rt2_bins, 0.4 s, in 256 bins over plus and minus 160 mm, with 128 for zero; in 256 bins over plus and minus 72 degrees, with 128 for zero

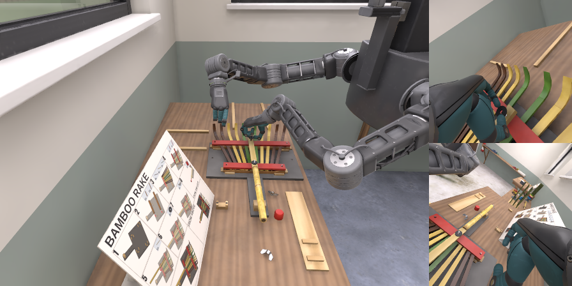R 622 -50 181, 0 0 -100, 9 100 0, 25, tips 16 19 106, 16 75 108, 6 43 74, -10 40 66. L 479 -132 51, 6 -6 -100, -86 50 -8, 9, tips 17 -30 106, 18 -63 108, 6 -44 65, -10 -42 57. Base. Camera 771 818 650, -11 -84 -54, -99 14 0

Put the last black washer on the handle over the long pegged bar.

0 128 128 128 128 128 128 189 128 128 128 128 128 128 128 128 128 128 128 128 128 128 125 128 128 128 255 128 128 128 128 128 128 128 128 128 128 128 128 128 128 128
